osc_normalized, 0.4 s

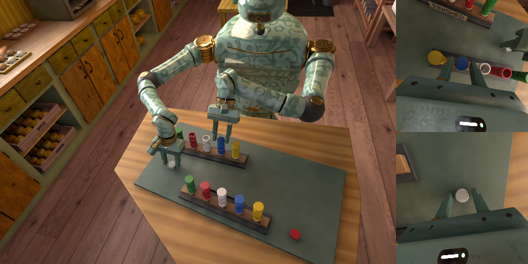R 619 -254 30, 17 -1 -98, -7 -100 0, 46. L 528 -73 119, 51 -3 -86, -6 -100 0, 38. Base. Camera 1092 89 808, -62 -27 -74, -29 95 -11

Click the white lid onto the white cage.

[0.000, 0.000, 0.000, 0.000, 0.000, 0.000, 0.17, -0.004, 0.000, -0.073, 0.000, 0.000, 0.000, 0.32, 0.000, 0.000, 0.000]
